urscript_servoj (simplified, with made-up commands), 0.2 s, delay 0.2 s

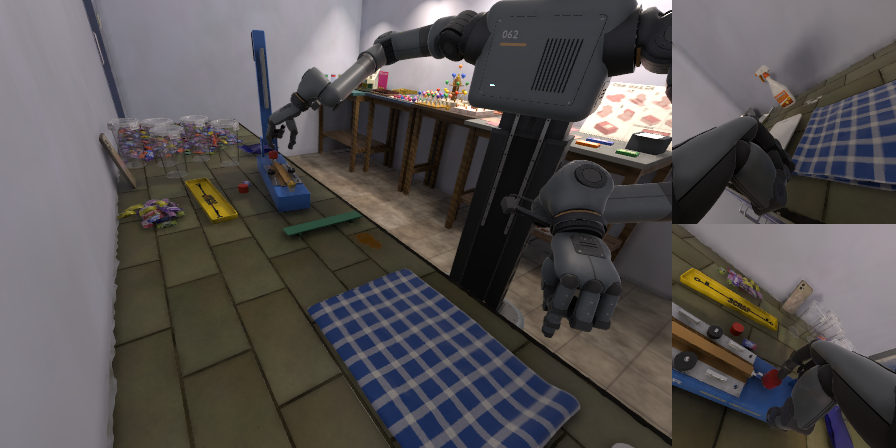R joints -37 80 9 111 33 -50 66, 424 -595 106, -5 -11 -99, 81 -59 3, 25, tips 17 18 124, 26 75 125, 6 44 75, -13 40 67. L joints 15 43 -43 104 -15 -71 84, 599 253 72, 31 15 -94, -85 -40 -34, 0, tips 24 -44 81, 24 -47 124, 6 -44 75, -13 -41 67. Torso joints 660. Base. Camera 1031 228 395, -64 -59 -50, -69 72 4
right: servoj([-0.6508, 1.3981, 0.1542, 1.9400, 0.5845, -0.8698, 1.1492])
right: rq_move(188)
right: set_thumb([0.017, 0.018, 0.124])
right: set_index([0.026, 0.075, 0.125])
right: set_middle([0.006, 0.044, 0.075])
right: set_ring([-0.013, 0.040, 0.067])
left: servoj([0.2592, 0.7566, -0.7519, 1.8207, -0.2689, -1.2330, 1.4582])
left: rq_move(255)
left: set_thumb([0.024, -0.044, 0.081])
left: set_index([0.024, -0.047, 0.124])
left: set_middle([0.006, -0.044, 0.075])
left: set_ring([-0.013, -0.041, 0.067])
set_torso([0.660])
set_base([0.000, 0.000, 0.0000])

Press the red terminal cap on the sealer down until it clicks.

right: servoj([-0.6634, 1.3936, 0.1652, 1.9452, 0.5836, -0.8711, 1.1462])
right: set_thumb([0.017, 0.017, 0.124])
right: set_index([0.027, 0.075, 0.125])
right: set_ring([-0.013, 0.040, 0.066])
left: set_index([0.023, -0.047, 0.124])
set_base([0.000, 0.000, -0.0001])
